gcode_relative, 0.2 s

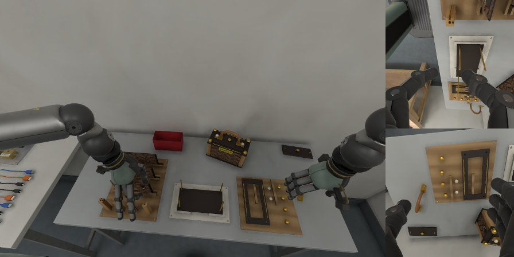R 393 -347 270, 1 1 -100, 0 100 1, 108, tips 0 -64 145, 23 62 147, 0 62 147, -23 62 147. L 367 203 243, -9 -31 -95, 99 -10 -6, 31, tips 0 25 145, 23 -103 129, 0 -23 147, -23 -103 129. Base. Camera 133 7 829, 66 6 -75, 9 -100 0

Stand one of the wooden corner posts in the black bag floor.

T1 G91 G1 X0.0 Y0.0 Z0.0 A0.0 B0.0 C0.0 S108.1
T2 G91 G1 X-4.0 Y-8.1 Z-2.4 A3.8 B0.1 C0.5 S31.5
